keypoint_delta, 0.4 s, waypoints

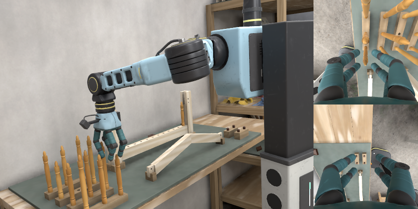R 488 173 1545, 0 100 0, 73 0 -69, 43, tips 19 -30 131, 19 30 131, -19 30 131, -19 -30 131. L -169 304 884, 1 100 0, -73 0 69, 25, tips 19 20 131, 19 -21 131, -19 -21 131, -19 21 131. Base. Camera 485, -1 18 98, 100 8 0

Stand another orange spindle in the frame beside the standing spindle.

R500500500497500503504500496t500500500i500501500m500501500r500499500 L501528500499500499499500499i500500500m500500500r500500500 B500500500
